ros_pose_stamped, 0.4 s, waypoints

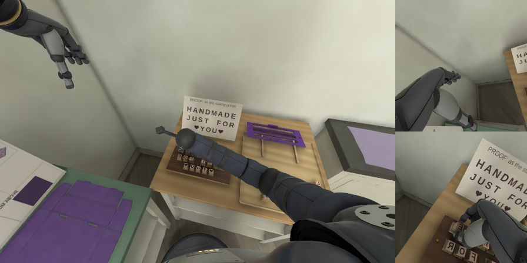R 539 -30 60, 2 24 -97, 89 -44 -10, 5, tips 16 33 124, 16 60 125, 7 45 62, -10 42 56, -22 42 51. L 537 202 474, 0 0 -100, -100 0 0, 96, tips 15 12 123, 21 -106 124, 4 -106 125, -13 -107 122, -28 -104 102. Base. Camera 125 -16 665, 63 -13 -77, -21 -98 0
right_pose: {position: {x: 0.5388, y: -0.0302, z: 0.0601}, orientation: {x: -0.847, y: -0.518, z: -0.070, w: 0.099}}
right_gripper: {position: 0.0049}
right_thumb: {thumb_x: 0.0158, thumb_y: 0.0329, thumb_z: 0.1242}
right_index: {index_x: 0.0164, index_y: 0.0603, index_z: 0.1252}
right_middle: {middle_x: 0.0066, middle_y: 0.0454, middle_z: 0.0624}
right_ring: {ring_x: -0.0099, ring_y: 0.0423, ring_z: 0.0561}
right_little: {little_x: -0.0218, little_y: 0.0418, little_z: 0.0505}
left_pose: {position: {x: 0.5368, y: 0.2025, z: 0.4743}, orientation: {x: 0.707, y: -0.707, z: 0.000, w: 0.000}}
left_gripper: {position: 0.0960}
left_thumb: {thumb_x: 0.0151, thumb_y: 0.0120, thumb_z: 0.1231}
left_index: {index_x: 0.0211, index_y: -0.1057, index_z: 0.1242}
left_middle: {middle_x: 0.0040, middle_y: -0.1062, middle_z: 0.1253}
left_ring: {ring_x: -0.0125, ring_y: -0.1069, ring_z: 0.1215}
left_little: {little_x: -0.0281, little_y: -0.1044, little_z: 0.1022}
base: {forward: 0.0000, left: 0.0000, turn_left: 0.000}

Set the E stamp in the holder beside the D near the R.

right_pose: {position: {x: 0.5368, y: -0.0336, z: 0.0526}, orientation: {x: -0.848, y: -0.515, z: -0.073, w: 0.102}}
right_gripper: {position: 0.0000}
right_thumb: {thumb_x: 0.0181, thumb_y: 0.0498, thumb_z: 0.1189}
right_index: {index_x: 0.0185, index_y: 0.0448, index_z: 0.1196}
right_middle: {middle_x: 0.0065, middle_y: 0.0446, middle_z: 0.0629}
right_ring: {ring_x: -0.0104, ring_y: 0.0418, ring_z: 0.0567}
right_little: {little_x: -0.0214, little_y: 0.0418, little_z: 0.0504}
left_pose: {position: {x: 0.5368, y: 0.2025, z: 0.4744}, orientation: {x: 0.707, y: -0.707, z: 0.000, w: 0.000}}
